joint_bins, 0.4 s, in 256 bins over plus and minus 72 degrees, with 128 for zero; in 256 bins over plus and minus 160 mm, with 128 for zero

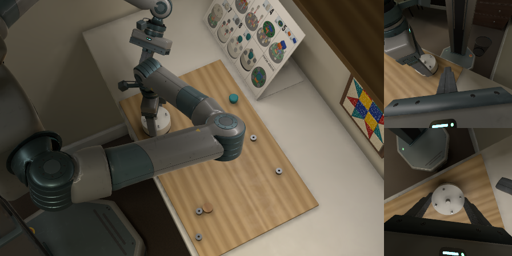R joints 78 18 -102 112 -107 80 -38, 473 -13 46, 0 0 -100, 71 70 0, 95. L joints 84 30 -109 84 132 -80 -112, 497 110 103, -63 -31 -71, -43 90 0, 0. Torso joints 773. Base. Camera 34 -846 1534, 30 42 -86, 79 -61 -2

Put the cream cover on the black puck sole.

129 128 129 128 129 129 128 212 128 128 128 128 128 128 128 0 128 128 128 128
